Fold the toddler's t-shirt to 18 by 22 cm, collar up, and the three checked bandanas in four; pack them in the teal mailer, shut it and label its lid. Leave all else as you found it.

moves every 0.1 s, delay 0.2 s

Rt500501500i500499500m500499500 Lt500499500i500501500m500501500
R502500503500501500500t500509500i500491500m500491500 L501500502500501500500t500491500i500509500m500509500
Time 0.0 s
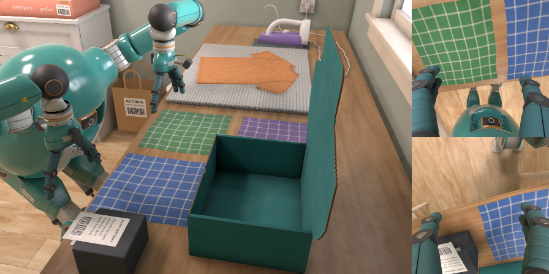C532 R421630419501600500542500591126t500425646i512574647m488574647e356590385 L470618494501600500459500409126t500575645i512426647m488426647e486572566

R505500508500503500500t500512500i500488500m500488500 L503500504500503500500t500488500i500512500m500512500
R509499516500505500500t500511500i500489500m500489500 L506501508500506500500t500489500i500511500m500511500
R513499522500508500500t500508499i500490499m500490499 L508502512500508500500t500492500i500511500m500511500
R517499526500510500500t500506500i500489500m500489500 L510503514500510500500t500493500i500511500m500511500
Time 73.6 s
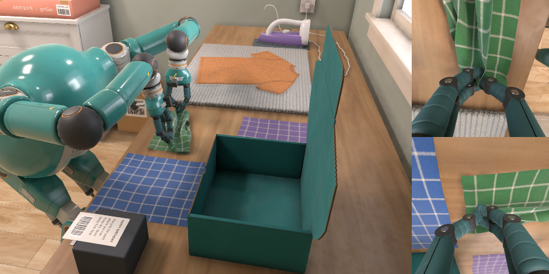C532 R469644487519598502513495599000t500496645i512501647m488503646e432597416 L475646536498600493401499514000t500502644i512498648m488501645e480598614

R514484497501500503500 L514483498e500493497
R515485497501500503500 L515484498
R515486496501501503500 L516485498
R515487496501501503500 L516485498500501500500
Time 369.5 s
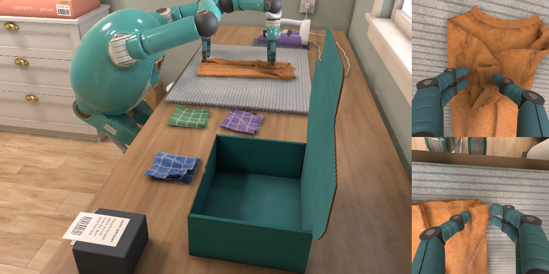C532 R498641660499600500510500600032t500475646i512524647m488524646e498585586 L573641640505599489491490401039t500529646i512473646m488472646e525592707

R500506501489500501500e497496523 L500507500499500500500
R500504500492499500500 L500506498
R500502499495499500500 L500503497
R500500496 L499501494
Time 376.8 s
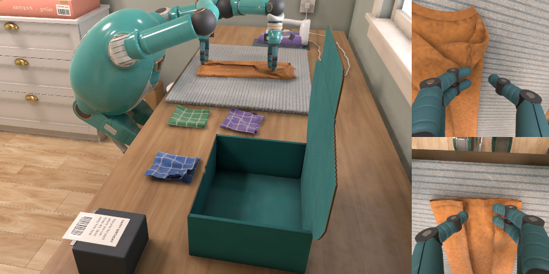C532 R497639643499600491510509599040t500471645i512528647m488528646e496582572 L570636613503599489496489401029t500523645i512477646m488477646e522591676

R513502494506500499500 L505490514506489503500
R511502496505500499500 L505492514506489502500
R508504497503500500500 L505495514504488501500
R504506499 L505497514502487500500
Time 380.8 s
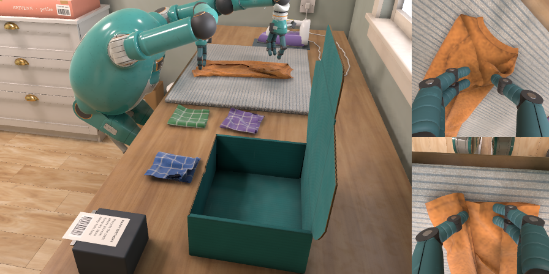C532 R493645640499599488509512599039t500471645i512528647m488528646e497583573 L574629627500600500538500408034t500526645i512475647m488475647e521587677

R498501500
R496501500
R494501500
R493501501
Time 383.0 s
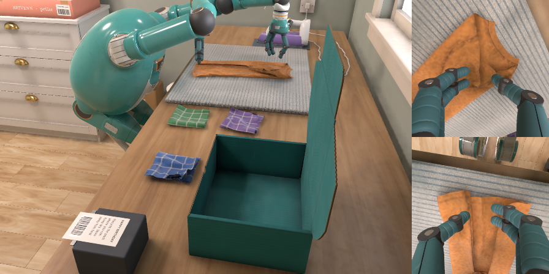C532 R491637639500599490498510599035t500473645i512526647m488525647e495581571 L574629628500600500562500421035t500527645i512474647m488474647e521587679

B500502500
B501508500
B503516500
B504523500
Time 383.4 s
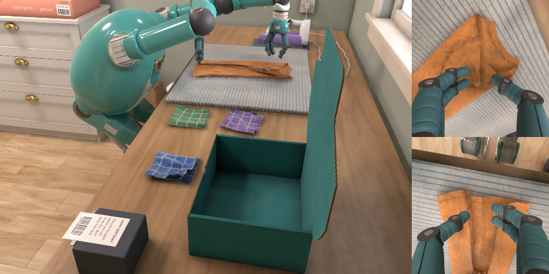C532 R491637640500599490498510599035t500473645i512526647m488526646e496581572 L575629629500600500562500421035t500527645i512474647m488474647e522587680

B505527500
B504526500
B503520500
B502512500
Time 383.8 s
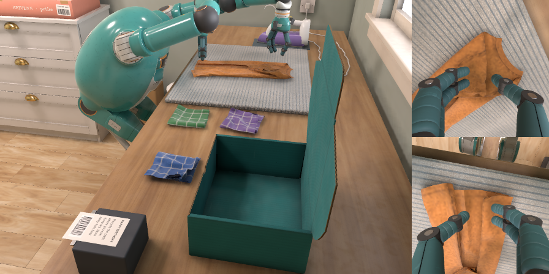C532 R496637651500599489498511599035t500473645i512526647m488526646e500581582 L579629640500600500562500421035t500527645i512474647m488474647e526587690

hold
hold
hold
hold
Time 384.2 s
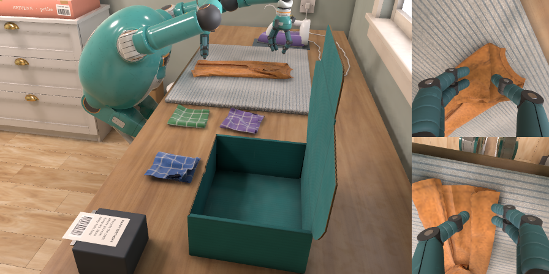C532 R497637654500599489498511599035t500473645i512526647m488526646e501581585 L580629643500600500562500421035t500527645i512474647m488474647e527587693

hold
hold
hold
R505498497500497500500 L500500500500499500500
R511495493501494500500 L500500501500497500500
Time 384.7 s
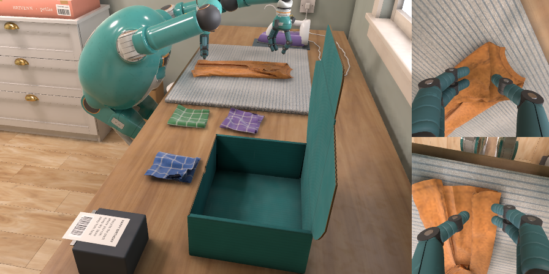C532 R497637653500599490498510599035t500473645i512526647m488526646e501581585 L580629642500600500562500421035t500527645i512474647m488474647e527587693

R518492488502492500500 L500500501500495500500
R523490484502489501500 L500500501500494500500
R527489482502486501500 L500501501500493500500
R530489481502485500500 L500501502500492500500
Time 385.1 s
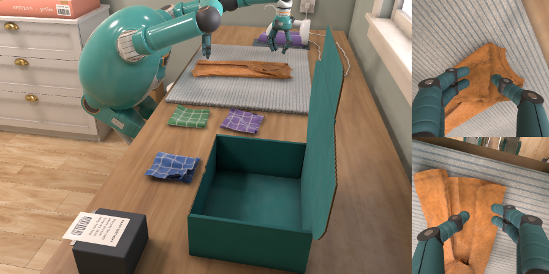C532 R502634650501600491489509599035t500473645i512526647m488526646e500583579 L580629643500600500566500425035t500527645i512474647m488474647e527587693

R530490482502485500500 L499501502500492500500
R530491482502485501500e496503487 L499501502500492500500
R531493482502485500500 L500502502501492500500
R531494482502485500500 L500502502501492500500
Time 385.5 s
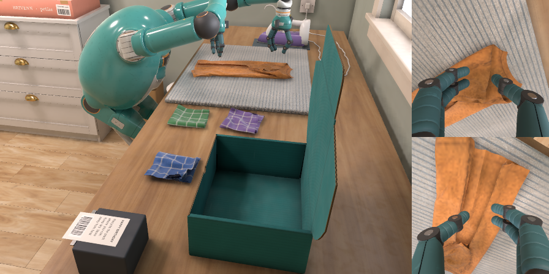C532 R515630642501600495467505594036t500473645i512526647m488526646e499585572 L580629643500600499574499433035t500527645i512474647m488474647e528587695

R530496483502485500500 L500501501500492500500
R531497484502484500500 L501502502500492500500
R531499484502484500500 L501502502500491501500
R531500484502485500500 L500502502500490501500
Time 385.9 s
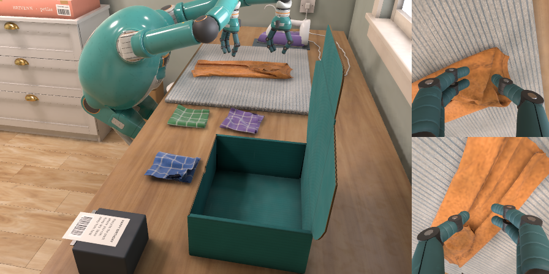C532 R528627634500600498447502585036t500473645i512526647m488526646e498589569 L580630644500600500582500443035t500527645i512474647m488474647e528587696

R531501485502485500500 L500502502499489501500
R531502486502484499500e502504502 L501503503499488502500
R532503486502484499500e503502505 L501503502499488502500
R532503485501485499500e504502508 L501504501499488501500
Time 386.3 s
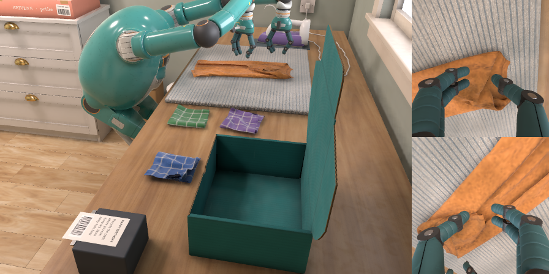C532 R542627628499600502428498570036t500473645i512526647m488526646e499591569 L580631645499600499590500456035t500527645i512474647m488474647e528588697

R531505485501485499500e505504509 L501505502499488501500
R531505486502485499500 L501504503499488502500
R532506486502485499500 L501504502499488502500
R532508487501484499500 L502506502499488502500
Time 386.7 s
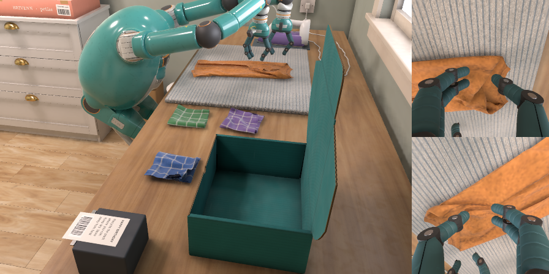C532 R556629621499600504414497552036t500473645i512526647m488526646e501593573 L581633646497600497596502473035t500527645i512474647m488474647e529588699

R531508488501485499500 L502505503499489501500
R528507489501487499500 L501504503499490501500
R521506491501490499500 L501503501499492501500
R515505494501493500500 L501502500499494501500
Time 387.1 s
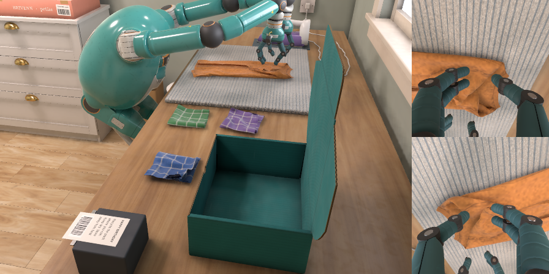C532 R569632616498600507405496532036t500473645i512526647m488526646e505595583 L581635647496600495599504490035t500527645i512474647m488474647e530590701

R508503497500496500500 L500501500
hold
hold
hold
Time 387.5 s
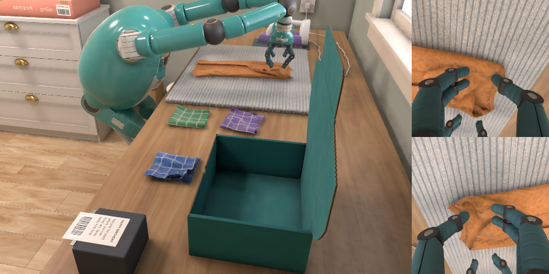C532 R574634614497600508403496523036t500473645i512526647m488526646e506595590 L581636647495600493600505497035t500527645i512474647m488474647e530590701

R502502499 L502503500
R503504499 L503505499
R504506499 L504507498
R505508498 L505509498
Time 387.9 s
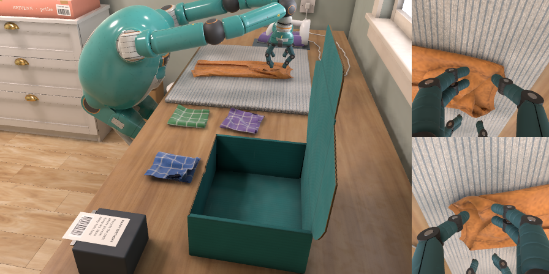C532 R575634613498600508403496523036t500473645i512526647m488526646e506595590 L582636647495600493600505497035t500527645i512474647m488474647e530591700

R505510498 L505511498
R504511499 L504511499
R503512500 L502511499
R501512500 L501512500
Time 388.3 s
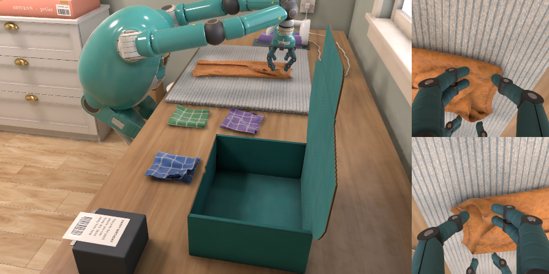C532 R577638613498600508403496523036t500473645i512526647m488526646e507597593 L584640646495600493600505497035t500527645i512474647m488474647e530593698

R501512500 L501512500
R501510499 L501510500
R500509500 L500507500
R500506500 L500505500
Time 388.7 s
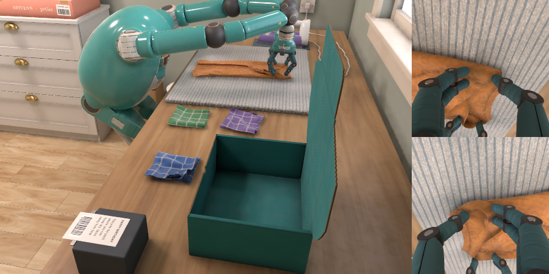C532 R577643613498600507403496523036t500473645i512526647m488526646e507600592 L584645646495600493600505497035t500527645i512474647m488474647e531596699

R500504500 L500504500
hold
Li500499500
hold
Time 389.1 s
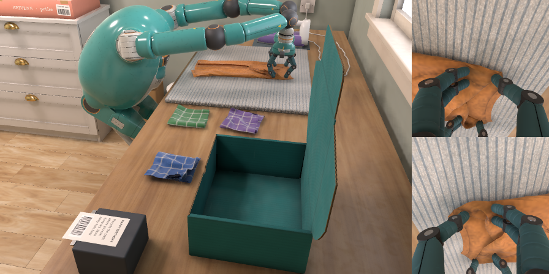C532 R577644613498600507403496523036t500473645i512525646m488526646e507601591 L584647646495600493600504497035t500527645i512475647m488474647e531596699

Rt500504500i500497500m500496500 Lt500497500i500504500m500504500
R500503501t500505500i500496500 L500503500t500496500m500505500
R498503501t500505500m500496500 L498503500i500504500m500505500
R498503501t500505500i500496500m500496500 L498502500t500496500i500505500m500505500
R498503501t500505500i500496500m500496500 L498502501t500496500m500505500
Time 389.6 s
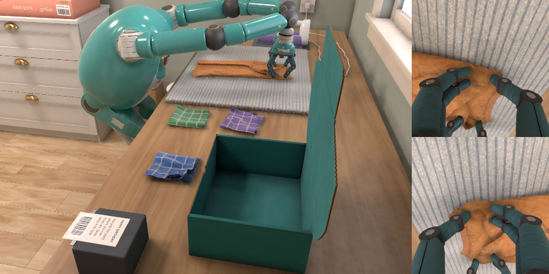C532 R577644613498600507403496523029t500477646i512523646m488523646e507601590 L584647646495600493600504497029t500524645i512477646m488478647e531596700

R498503501t500505500i500496501m500496501 L497502501t500496500i500504500m500505500
R497503501t500506500i500496501m500496501 L497502500t500496500i500504500m500505500
R497503500t500506500i500496501m500495500 L497502500t500496500i500504500m500505500
R498503500t500506500i500495500m500494500 L498502500t500496500i500504500m500505500
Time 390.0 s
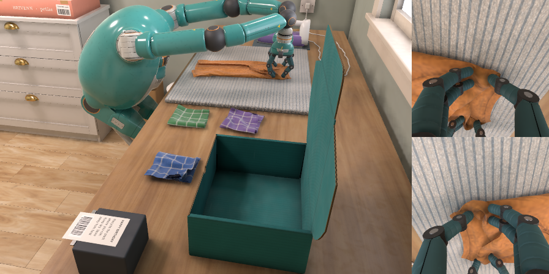C532 R576644613498600507403496523020t500482646i512519646m488519647e507601587 L582647646495600493600504497020t500520645i512482646m488484647e531596701

R498503501t500506500i500495500m500494500 L498502501t500496500i500504500m500505500
R497503501t500506500i500495500m500494500 L497502501t500495500i500504501m500505500
R497503500t500507499i500495500m500494499 L497502500t500495500i500504501m500506500
R498503501t500507499i500495500m500494499e497499494 L498502500t500495500i500504500m500506500
